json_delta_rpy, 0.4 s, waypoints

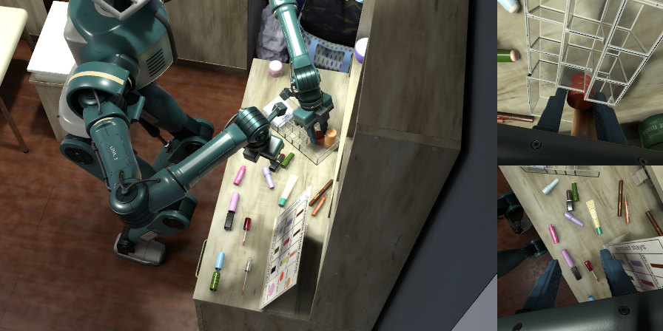R 433 -236 259, 8 25 -96, 96 -30 0, 50. L 560 -5 37, 27 -18 -95, 57 82 1, 34. Base. Camera 556 -1139 1722, -9 51 -86, 98 18 1

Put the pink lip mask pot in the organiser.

{"right": {"position": {"x": 0.1, "y": 0.3, "z": 0.3}, "rotation": {"roll": -0.1, "pitch": -0.1, "yaw": 0.3}}, "left": {"position": {"x": -25.8, "y": 38.2, "z": 52.4}, "rotation": {"roll": 0.7, "pitch": 4.1, "yaw": 6.5}, "grip": 0.50}, "base": {"forward": 0.1, "left": -0.2, "turn_left": 0.0}}
